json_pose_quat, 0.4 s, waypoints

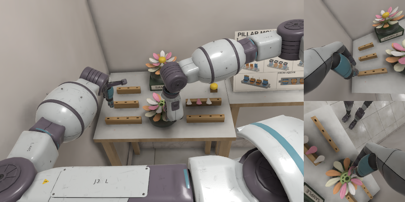R 596 249 109, 66 17 -73, -74 1 -67, 0, tips 22 48 154, 24 68 156, 9 55 81. L 683 480 170, 0 0 -100, -100 0 0, 5, tips 21 -40 153, 24 -76 155, 8 -55 93. Base. Camera -100 410 928, 68 -10 -72, -25 -96 -11
{"right": {"position": [0.596, 0.249, 0.109], "rotation": [0.311, -0.675, 0.640, -0.193], "gripper": 0.000, "thumb": [0.022, 0.048, 0.154], "index": [0.024, 0.068, 0.156], "middle": [0.009, 0.055, 0.081]}, "left": {"position": [0.683, 0.480, 0.170], "rotation": [0.001, 0.707, -0.708, 0.001], "gripper": 0.005, "thumb": [0.021, -0.040, 0.153], "index": [0.024, -0.076, 0.155], "middle": [0.008, -0.055, 0.093]}, "base": [0.000, 0.000, 0.000]}

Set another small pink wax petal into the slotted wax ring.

{"right": {"position": [0.596, 0.274, 0.109], "rotation": [0.279, -0.531, 0.756, -0.261], "thumb": [0.024, 0.055, 0.152], "index": [0.026, 0.060, 0.153]}, "left": {"index": [0.024, -0.075, 0.155], "middle": [0.008, -0.054, 0.093]}}
